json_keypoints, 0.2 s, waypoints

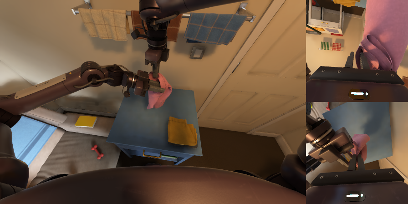R 508 -20 412, 0 0 -100, 92 -39 0, 4. L 463 -46 368, 0 -94 -34, 100 0 0, 19. Base. Camera 131 0 704, 60 -1 -80, -2 -100 0
{"right": {"points": [508.1, -20.7, 532.4, 496.9, -15.7, 412.4, 518.9, -25.0, 412.3]}, "left": {"points": [463.0, 66.3, 409.0, 482.4, -46.4, 367.8, 443.7, -46.4, 367.7]}, "base": [0.0, 0.0, 0.000]}

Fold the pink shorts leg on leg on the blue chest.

{"right": {"points": [508.1, -20.8, 532.6, 498.7, -16.5, 412.7, 517.1, -24.3, 412.6]}, "left": {"points": [463.0, 66.2, 409.2, 482.3, -46.4, 367.9, 443.6, -46.4, 367.8]}}
